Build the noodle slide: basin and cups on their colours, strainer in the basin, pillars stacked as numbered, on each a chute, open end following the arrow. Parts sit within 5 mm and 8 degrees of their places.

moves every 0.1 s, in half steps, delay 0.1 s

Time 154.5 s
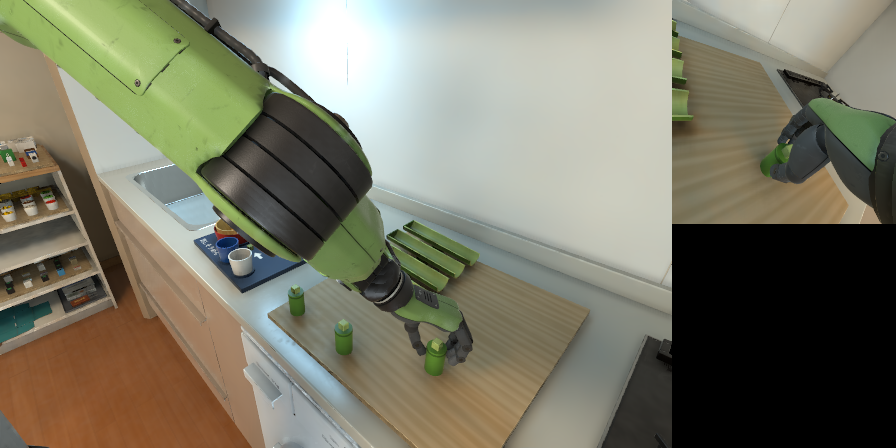C529 R538618358513599498599487492029t515524625i521568626m504567626r488567622e491522309

Rt500501499i500493499m500499499r500494500
R500500500t501512497i499494498m500496498r500495500
Rt502523493i499489496m501494497
Rt502525493
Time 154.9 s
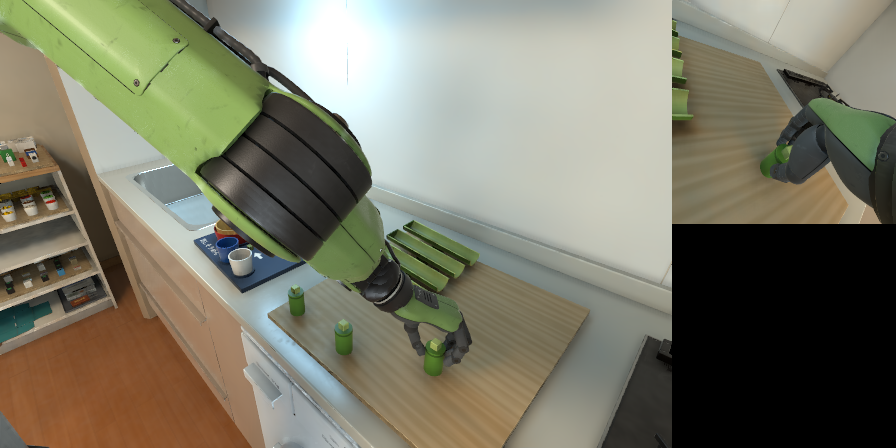C529 R538618358513599498599487492026t515524625i521564626m504566625r488560622e491522309

Rt501522494m501493498
R500496500i499488496
R500490500499498499500t501520494m500492497
R499474501496496496500
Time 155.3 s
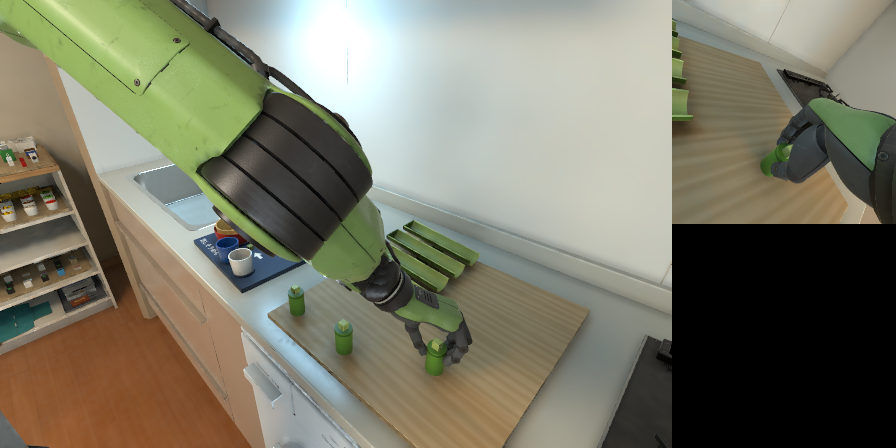C529 R538617358513599499599487492025t515526624i521565626m504566626r488559622e491522309

R493460507494492494500
R474454525496486496500
R455456543497480500500
R436470564500476506500
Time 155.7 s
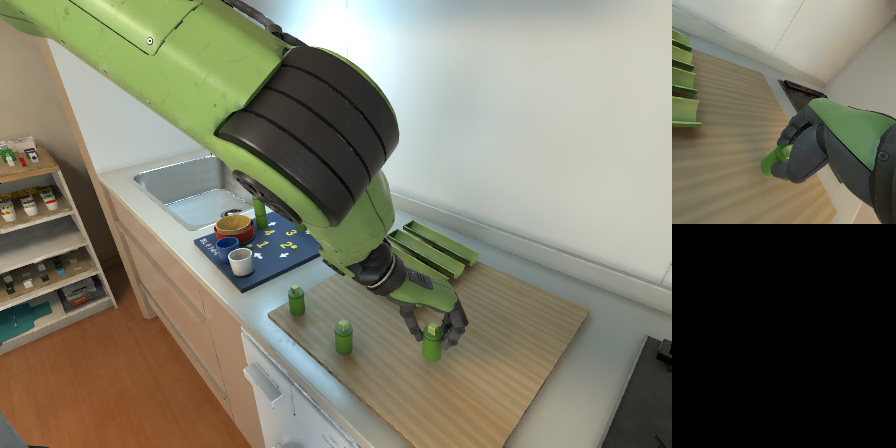C529 R535610361516599497599484500024t515526624i521565625m504566625r488559622e495516309

R425488575501472513500
R422498583503468514500
R422500583500464514500
R425500580500462511500
